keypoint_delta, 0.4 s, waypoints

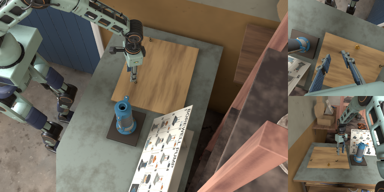R -80 1110 671, -10 99 -3, -29 0 96, 45. Base. Camera 2054, -2 89 45, 100 2 0

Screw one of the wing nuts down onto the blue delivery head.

R502528522512502507537501512 B500500500
